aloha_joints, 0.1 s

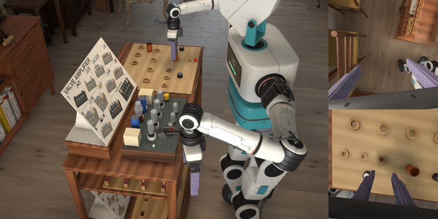R joints 83 99 -83 111 92 -90 29, 318 -507 108, 0 1 -100, -30 -95 -1, 46. L joints 122 76 -101 98 -79 109 -156, 400 441 248, 0 0 -100, 0 -100 0, 128. Torso joints 396. Base. Camera 546 1246 1233, -7 -76 -65, -99 12 -4
[2.126, 1.324, -1.761, 1.719, -1.380, 1.895, -2.727, 1.00, 1.447, 1.734, -1.442, 1.936, 1.599, -1.565, 0.510, 0.36, 0.396, 0.000, 0.000, 0.000]

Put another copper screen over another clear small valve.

[2.126, 1.324, -1.761, 1.719, -1.381, 1.894, -2.726, 1.00, 1.432, 1.774, -1.467, 1.811, 1.592, -1.529, 0.344, 0.36, 0.396, 0.000, 0.000, 0.000]
